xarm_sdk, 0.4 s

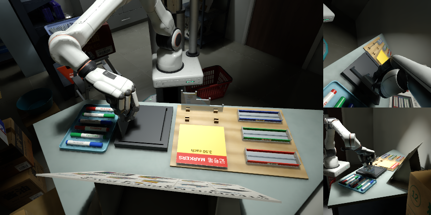R 611 -197 77, 25 2 -97, 13 99 5, 0, tips 21 55 177, 34 77 178, 9 76 178, -15 61 80, -31 59 72. Base. Camera 1128 -48 593, -73 -2 -69, 4 100 -7
arm.set_servo_cartesian([611.1, -196.8, 76.8, 177.1, 14.0, 171.9])
arm.set_gripper_position(0)
arm.move_thumb(21.3, 55.0, 176.6)
arm.move_index(33.7, 76.9, 177.7)
arm.move_middle(9.4, 75.7, 177.6)
arm.move_ring(-14.8, 61.0, 79.5)
arm.move_little(-31.3, 59.2, 72.5)
base.move(0.0, 0.0, 0.0)

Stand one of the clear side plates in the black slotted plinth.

arm.set_servo_cartesian([612.2, -196.9, 71.0, 177.1, 13.7, 171.9])
arm.move_thumb(21.3, 61.0, 174.6)
arm.move_index(33.2, 74.9, 177.2)
arm.move_middle(8.9, 71.7, 175.5)
arm.move_ring(-15.1, 61.5, 79.1)
arm.move_little(-30.4, 58.6, 72.2)
base.move(0.0, -0.1, 0.0)
